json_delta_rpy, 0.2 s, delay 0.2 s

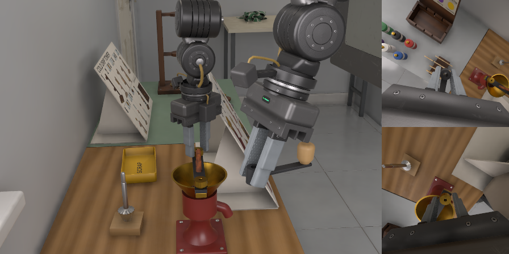R 491 -64 195, 0 0 -100, -84 -54 0, 34. L 477 296 317, 35 7 -94, 19 -98 0, 23. Base. Camera 659 834 618, -16 -91 -38, -98 18 -3

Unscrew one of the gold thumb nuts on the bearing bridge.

{"right": {"position": {"x": -0.8, "y": -0.1, "z": 0.7}, "rotation": {"roll": -0.1, "pitch": -0.1, "yaw": -18.8}, "grip": 0.00}, "left": {"grip": 0.00}}
